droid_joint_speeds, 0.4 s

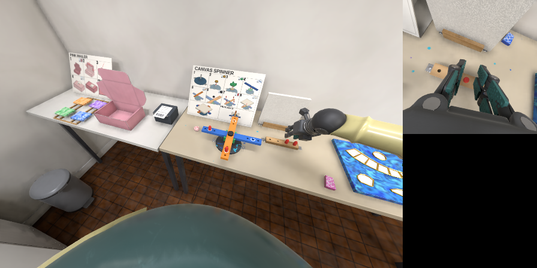R joints 107 44 70 119 64 59 65, 762 -75 88, 55 19 -82, 33 -94 0, 29. Torso joints 546. Base. Camera 118 43 576, 58 38 -72, 55 -84 0

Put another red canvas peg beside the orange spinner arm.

[-0.11, -0.04, -0.07, -0.04, -0.17, -0.08, 0.08, 0.74, 0.000, 0.000, 0.000, 0.000]
